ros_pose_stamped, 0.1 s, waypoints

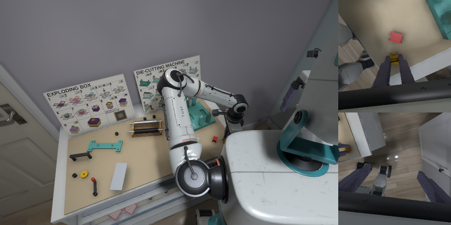R 379 -220 257, 0 0 -100, 2 -100 0, 128. L 378 35 26, -1 0 -100, 100 1 -1, 21. Base. Camera -136 272 784, 68 6 -73, 3 -100 -6
right_pose: {position: {x: 0.3795, y: -0.2204, z: 0.2565}, orientation: {x: -1.000, y: -0.010, z: 0.002, w: 0.001}}
right_gripper: {position: 0.1280}
left_pose: {position: {x: 0.3779, y: 0.0350, z: 0.0260}, orientation: {x: -0.703, y: -0.712, z: 0.002, w: 0.002}}
left_gripper: {position: 0.0209}
base: {forward: 0.0000, left: 0.0000, turn_left: 0.000}

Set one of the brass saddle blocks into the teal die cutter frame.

right_pose: {position: {x: 0.3788, y: -0.2201, z: 0.2556}, orientation: {x: -1.000, y: -0.010, z: 0.003, w: 0.008}}
left_pose: {position: {x: 0.3788, y: 0.0357, z: 0.0315}, orientation: {x: -0.699, y: -0.715, z: 0.000, w: -0.002}}
left_gripper: {position: 0.0003}
